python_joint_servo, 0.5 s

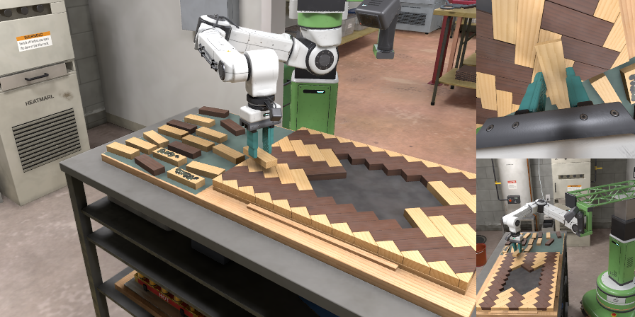R joints 67 106 -93 96 -74 86 -13, 782 -138 106, 0 -1 -100, 65 -76 0, 34. Torso joints 325. Base. Camera 1833 -20 618, -88 -15 -45, -16 99 -2
arm.servo_j([1.170, 1.854, -1.627, 1.669, -1.299, 1.495, -0.231])
arm.gripper.move(0.034)
torso.move(0.325)
base.move(0.000, 0.000, 0.000)

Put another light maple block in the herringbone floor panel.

arm.servo_j([0.874, 1.872, -1.690, 1.547, -1.266, 1.466, 0.237])
arm.gripper.move(0.025)
